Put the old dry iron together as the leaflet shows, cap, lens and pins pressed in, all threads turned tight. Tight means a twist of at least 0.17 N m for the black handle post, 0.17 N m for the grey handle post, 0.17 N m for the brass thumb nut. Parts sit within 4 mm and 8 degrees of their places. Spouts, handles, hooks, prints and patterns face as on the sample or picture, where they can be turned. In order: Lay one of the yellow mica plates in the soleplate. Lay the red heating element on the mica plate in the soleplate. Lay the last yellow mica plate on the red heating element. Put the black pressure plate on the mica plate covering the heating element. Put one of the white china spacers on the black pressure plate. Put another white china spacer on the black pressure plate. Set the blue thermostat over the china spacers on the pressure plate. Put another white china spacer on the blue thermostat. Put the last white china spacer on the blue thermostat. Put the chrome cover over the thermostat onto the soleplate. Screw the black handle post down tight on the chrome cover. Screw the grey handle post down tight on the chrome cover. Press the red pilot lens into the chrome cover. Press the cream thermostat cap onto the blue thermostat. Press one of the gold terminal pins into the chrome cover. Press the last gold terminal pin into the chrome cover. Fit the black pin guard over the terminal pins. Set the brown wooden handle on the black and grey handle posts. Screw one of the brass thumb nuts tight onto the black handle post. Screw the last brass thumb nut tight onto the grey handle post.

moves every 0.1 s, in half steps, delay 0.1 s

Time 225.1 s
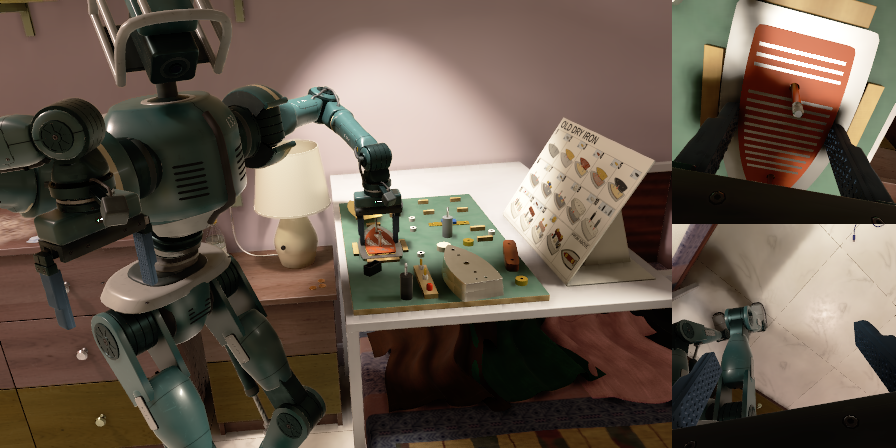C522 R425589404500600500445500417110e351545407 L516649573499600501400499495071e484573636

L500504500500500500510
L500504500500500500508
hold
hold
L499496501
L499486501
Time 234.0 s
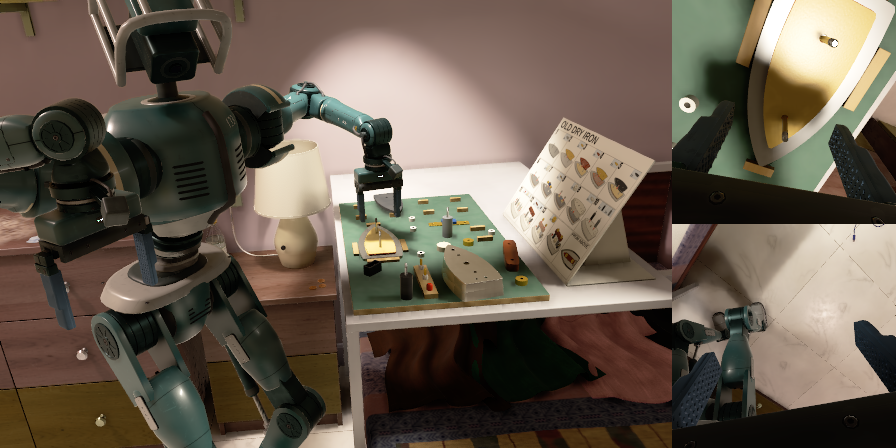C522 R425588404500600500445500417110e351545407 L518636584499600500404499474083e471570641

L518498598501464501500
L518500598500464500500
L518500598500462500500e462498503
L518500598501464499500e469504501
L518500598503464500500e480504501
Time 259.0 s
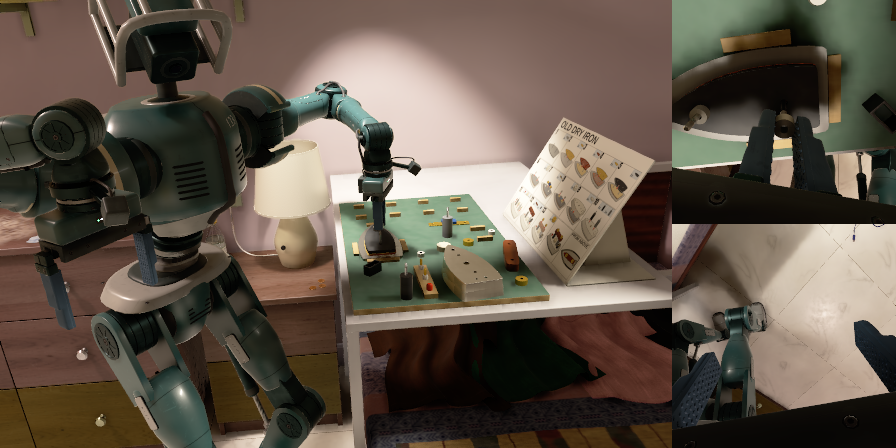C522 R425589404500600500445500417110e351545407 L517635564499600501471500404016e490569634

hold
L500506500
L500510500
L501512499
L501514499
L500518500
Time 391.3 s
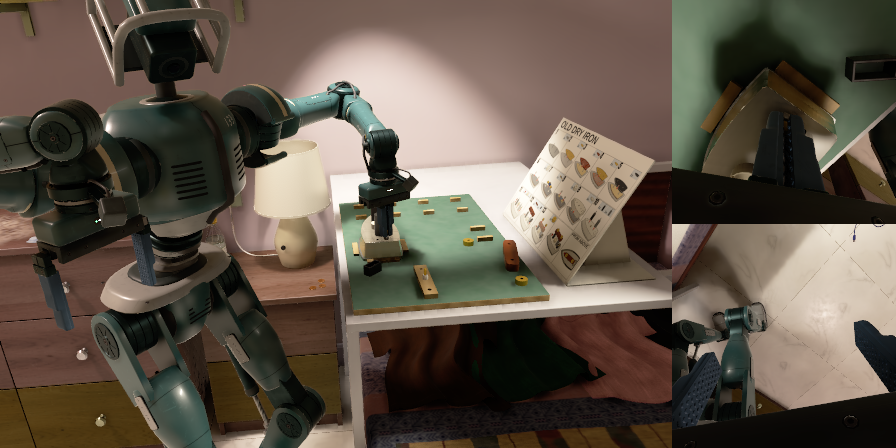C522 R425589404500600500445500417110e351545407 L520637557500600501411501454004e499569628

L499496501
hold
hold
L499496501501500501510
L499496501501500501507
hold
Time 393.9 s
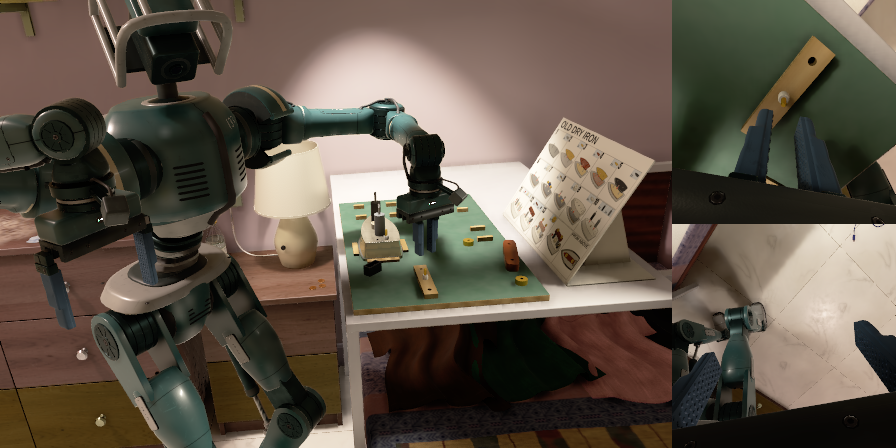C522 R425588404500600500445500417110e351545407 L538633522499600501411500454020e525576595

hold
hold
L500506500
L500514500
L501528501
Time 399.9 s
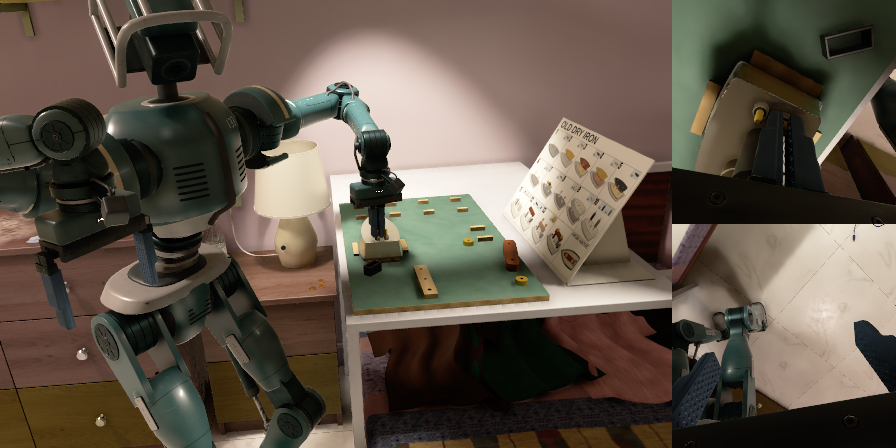C522 R425588404500600500445500417110e351545407 L515637557499600500405499469004e498569629

hold
L500500500
L501494499
L500486500
L500470500
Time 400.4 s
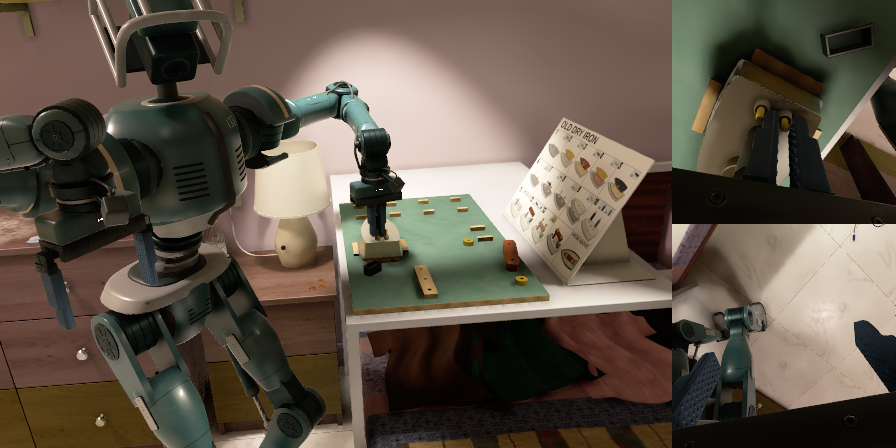C522 R425588404500600500445500417110e351545407 L515636557499600500405499469010e498569629

L500452500
L497438494501496501500
L495434485501488501500
L491448462500480500500
L485472434500472500500e569508446
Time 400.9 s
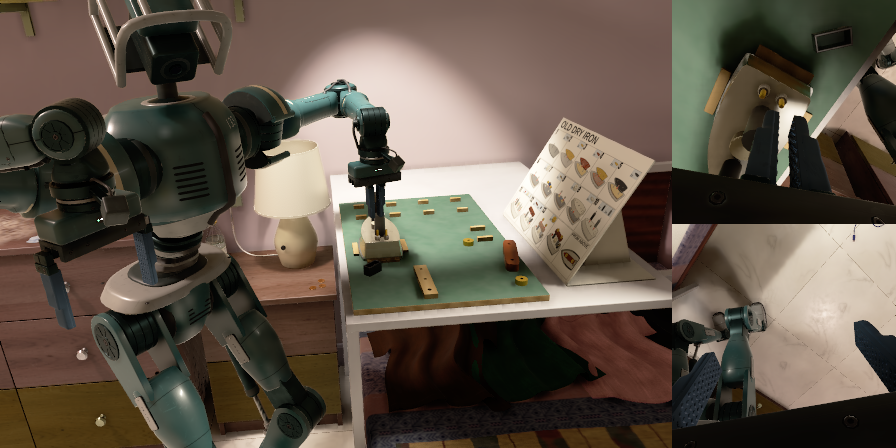C522 R425588404500600500445500417110e351545407 L515623556499600501406499465010e498568628

L484506423500466500540e576510429
L486540430500466500540
L491562451500468500540
L495568473500470500533
L498560487500476500500
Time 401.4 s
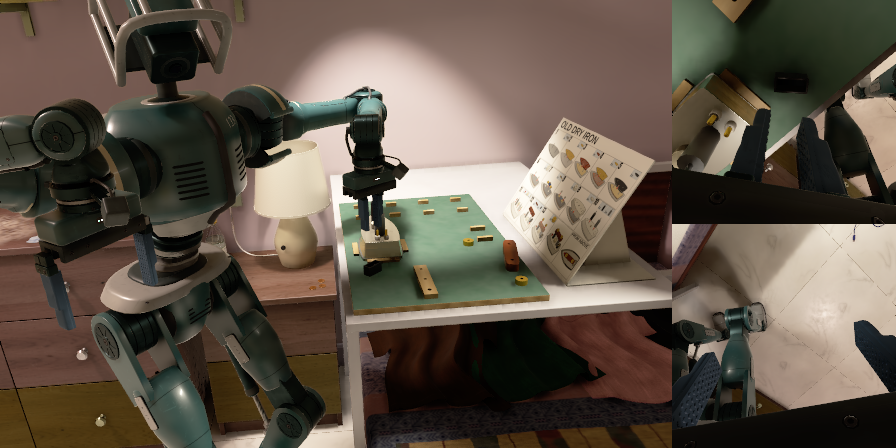C522 R425589404500600500445500417110e351545407 L511627539499600501420500440028e514572613

L498542496499484499500
L499522499499492499500
hold
hold
hold
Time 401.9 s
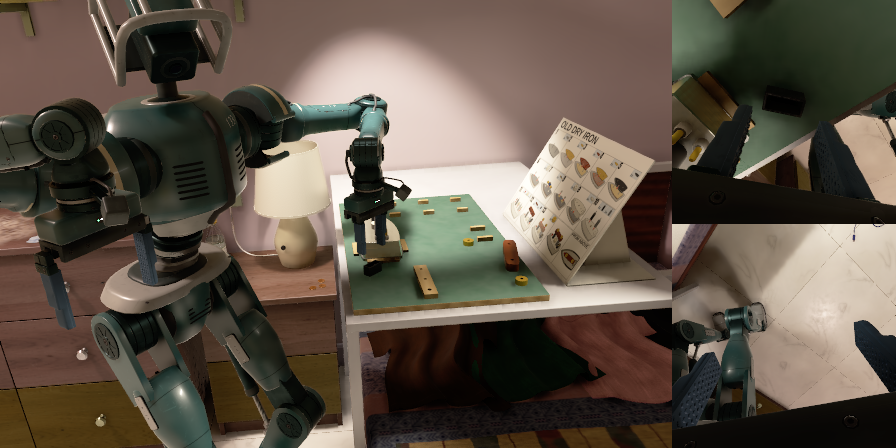C522 R425588404500600500445500417110e351545407 L511636537500600501428501430052e515576611

L501506501
L501514501
L500528500
L500540500501498501500
L500542500
L500538500
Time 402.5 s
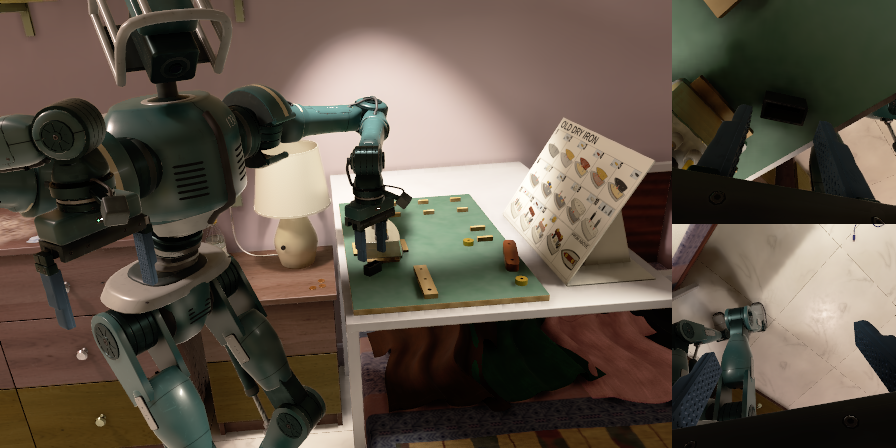C522 R425589404500600500445500417110e351545407 L511642538499600501429501430052e515578611

L500528500
L500518500
L500508500
hold
hold
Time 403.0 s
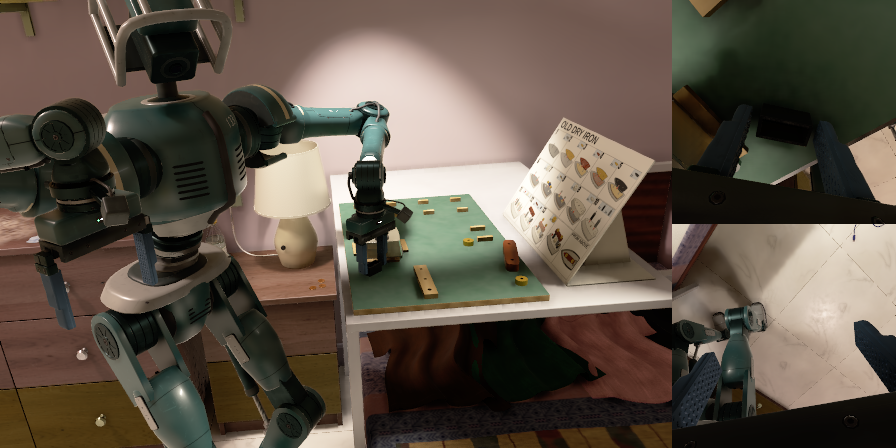C522 R425589404500600500445500417110e351545407 L511649538499600502429501430052e516580610

L500500500499500499483
hold
hold
hold
L500498500
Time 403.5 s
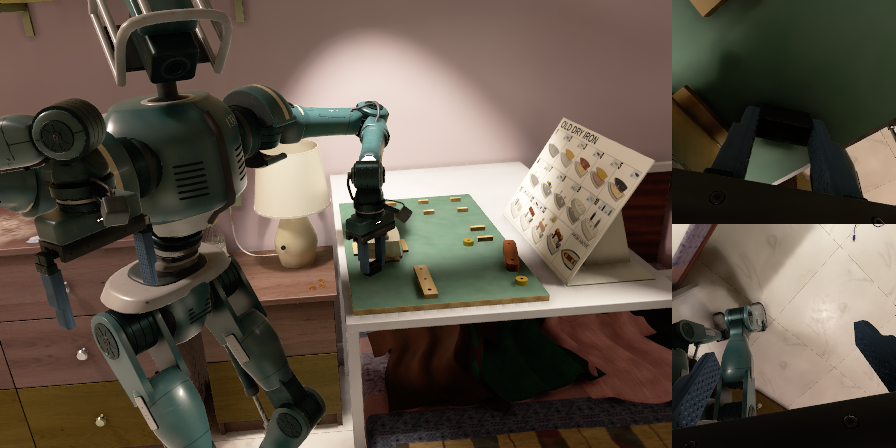C522 R425589404500600500445500417110e351545407 L511649538500600501429501430040e515580611

L500490500501502501500
L500478500500504500500
L500460500499514501500
L500446503500526500500
L500438506500532500500
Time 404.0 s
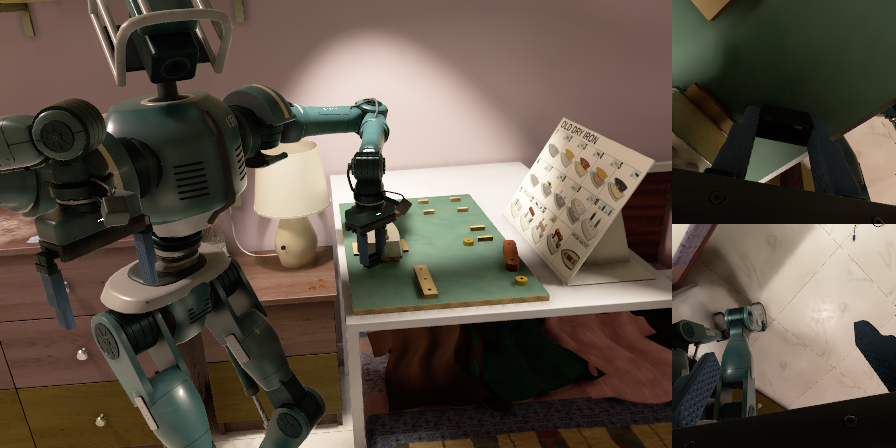C522 R425589404500600500445500417110e351545407 L511642538499600501424500435040e515578611

L503436508500534500500
L505436515500534500500
L507440522501534501500
L513452533501534501500
L517464546500534500500
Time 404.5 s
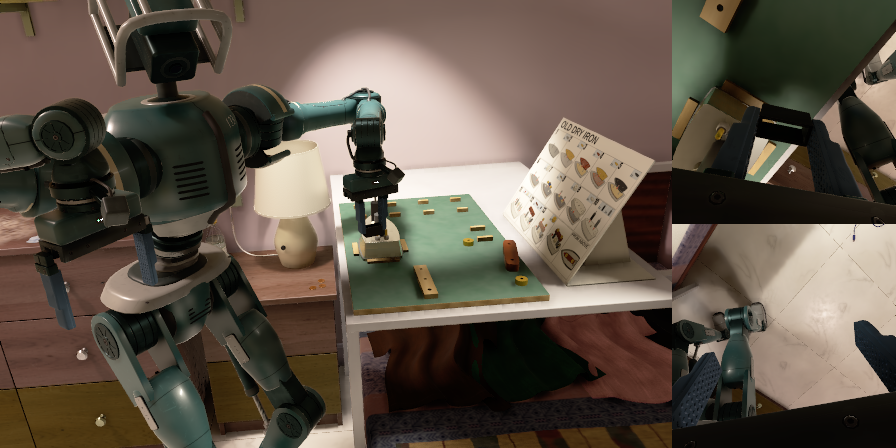C522 R425589404500600500445500417110e351545407 L512625542499600501407499462040e512573615

L521480554500534500500
L521496557500534500500
L519514550500528500500
L514526538500522500500
L508528521501512499500
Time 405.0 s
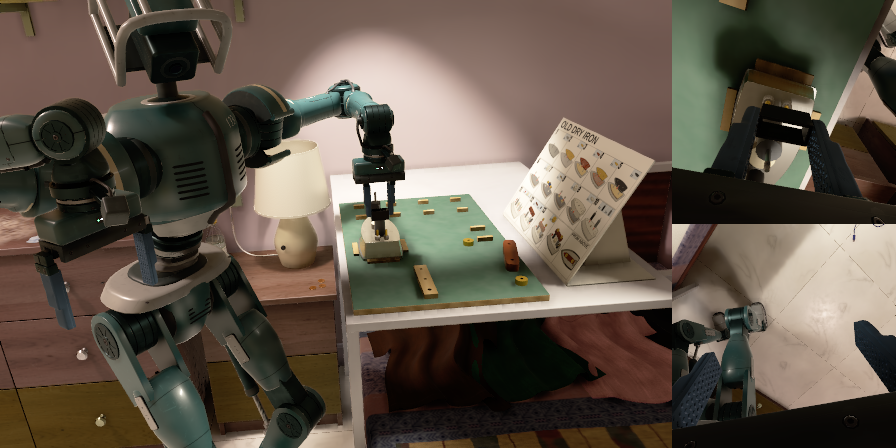C522 R425589404500600500445500417110e351545407 L517624555499600501400499490040e500569627

L502524507501504499500
L500514500
hold
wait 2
L500508500
L500514500499500501500
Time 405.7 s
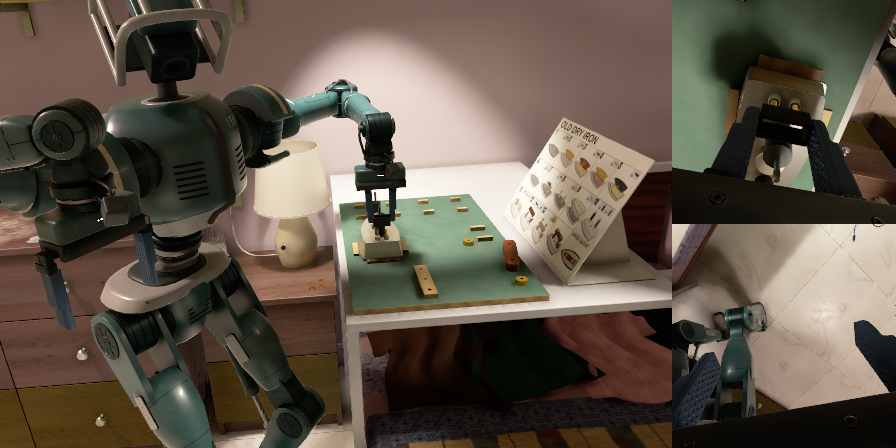C522 R425589404500600500445500417110e351545407 L518628557499600501400499494040e498568629

L500516500
L500516500
L500522500
L500528500
L500528500
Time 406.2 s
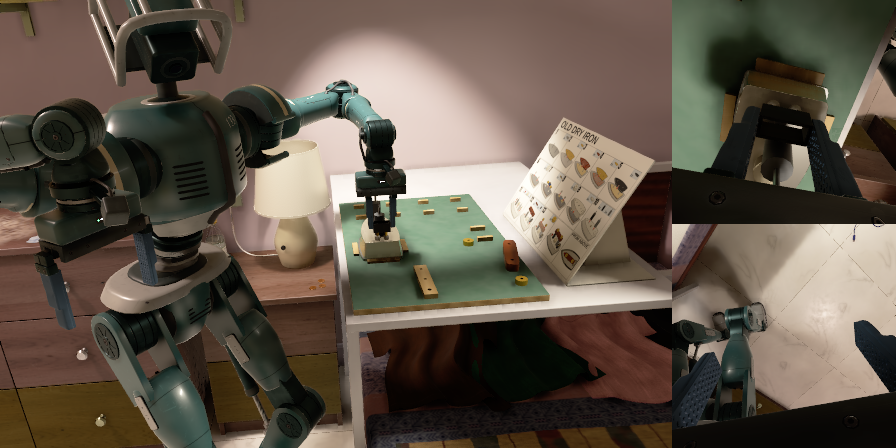C522 R425589404500600500445500417110e351545407 L518632557499600501400499494040e498569629

L500520500
L499510501
L500504500
hold
hold
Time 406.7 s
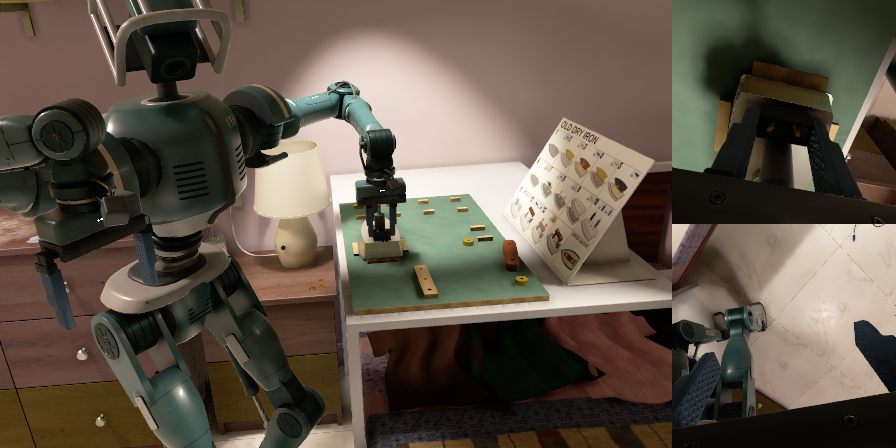C522 R425588404500600500445500417110e351545407 L517637557499600501400499494040e499569628

L500500500500500500510
L500500500500500500507
hold
hold
L500494500
L500482500
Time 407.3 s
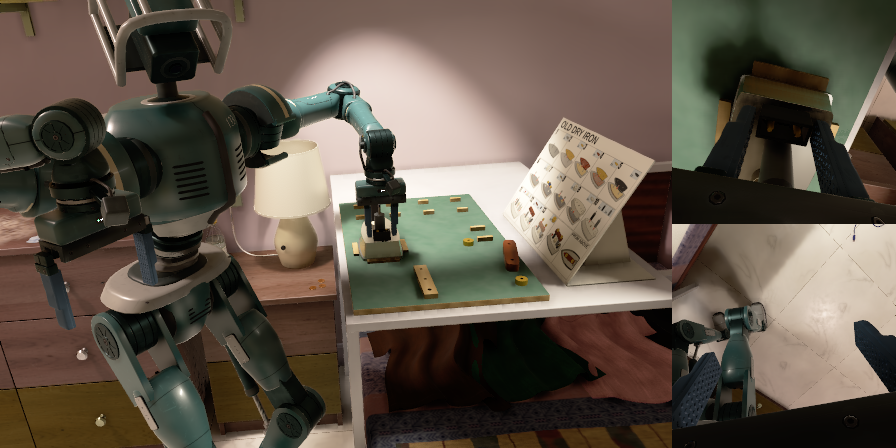C522 R425589404500600500445500417110e351545407 L517637557499600501400499494047e499569628

L504462498
L510438498500504500500
L534430496500506500500
L566440490500508500500
L590458485500508500496
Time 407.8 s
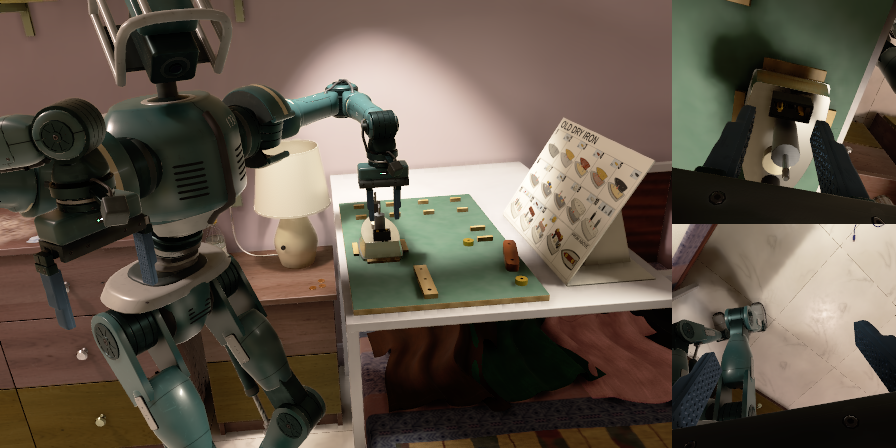C522 R425588404500600500445500417110e351545407 L521625557499600500400499496047e499568628

L603476483500508500500e549506458
L605490483500510500500e551504454
L608496483501510499500e549502453
L608500483501508499500
L608504483501508499500
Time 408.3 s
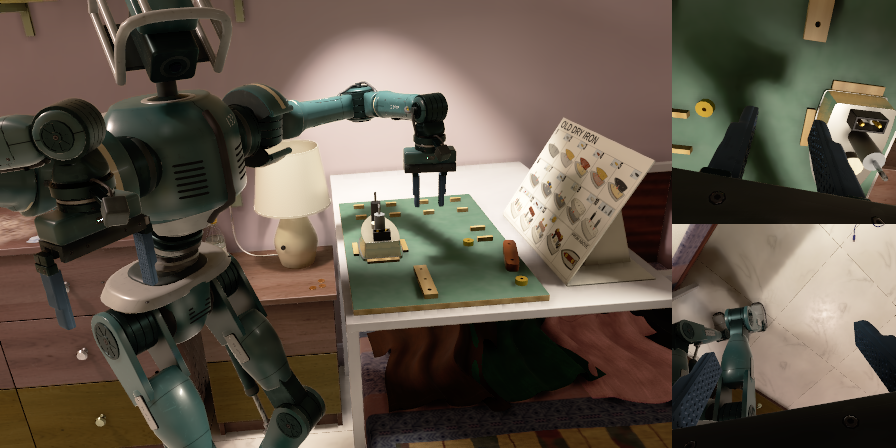C522 R425589404500600500445500417110e351545407 L548619553498600501400498505043e511570617

L608510483500510497500
L608516483500510497500
L605528483500510497500
L600544483501508499500
L583558487501508499500
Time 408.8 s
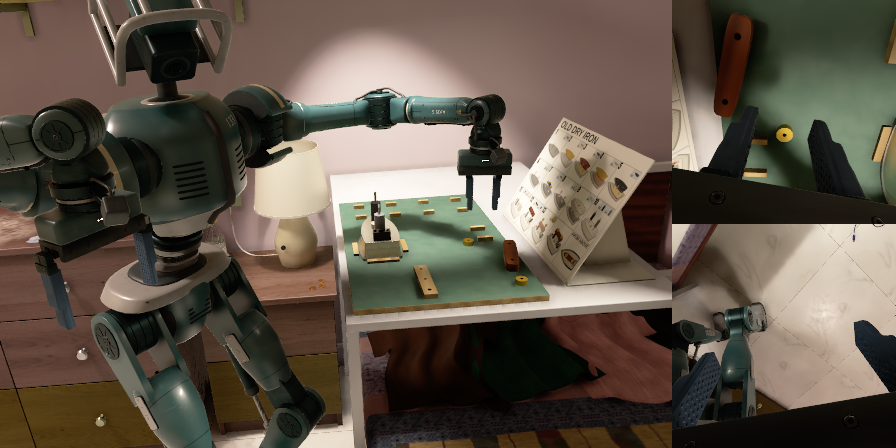C522 R425588404500600500445500417110e351545407 L576622548498600501401498513043e523572599

L559570492500508497500
L535566497500506497500
L517550499501504499500
L506528500
hold
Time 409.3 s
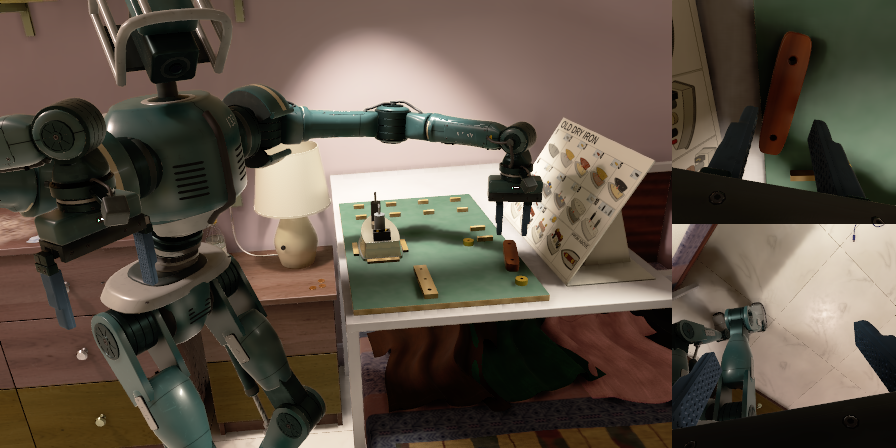C522 R425588404500600500445500417110e351545407 L590637546498600501402498519043e528577586

L501502501
L501500501
hold
L500504500
L500510500
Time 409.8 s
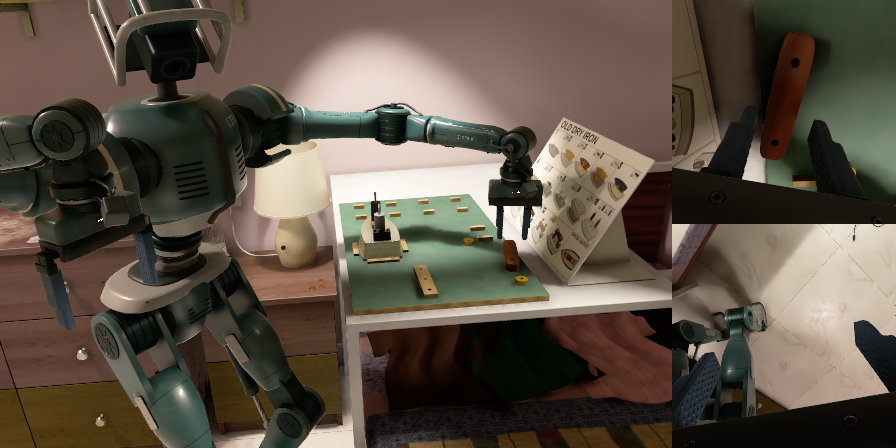C522 R425589404500600500445500417110e351545407 L590638546499600501402498519043e528578585

L500520500
L500534500
L499542501499500499500
L500540500
L500532500
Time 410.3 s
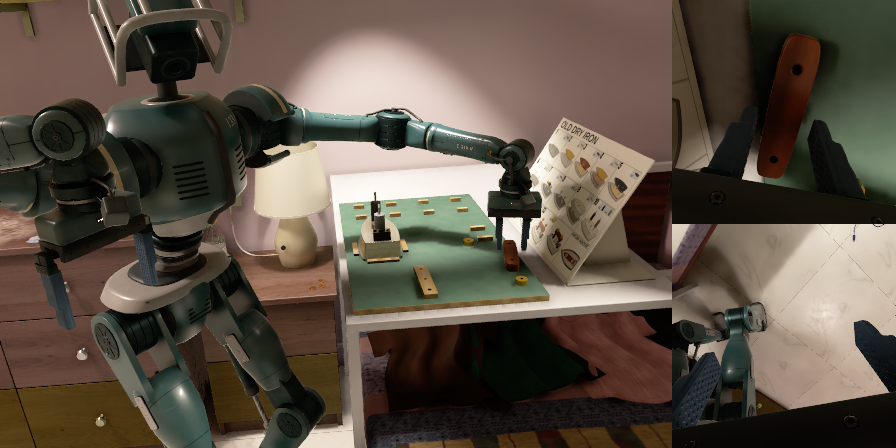C522 R425589404500600500445500417110e351545407 L590646546499600501402499519043e528581585

L500524500
L500514500
L500506500
hold
hold
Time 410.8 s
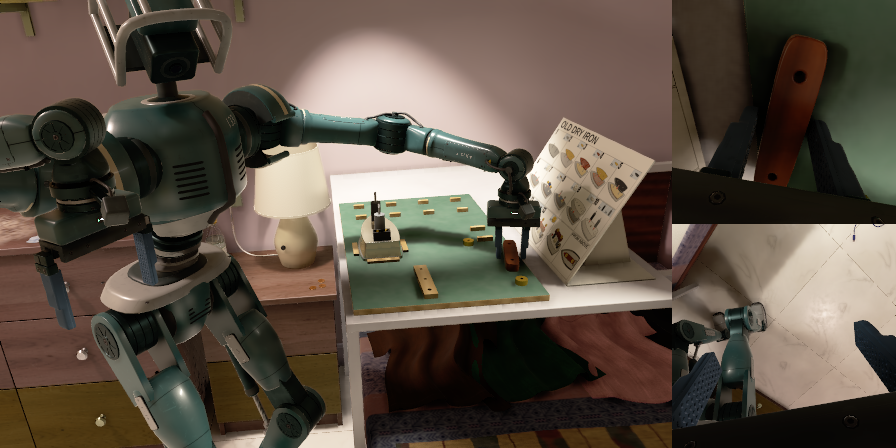C522 R425589404500600500445500417110e351545407 L590651546499600501402499519043e527583584

hold
L500498500500500500478
hold
hold
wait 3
L500494500
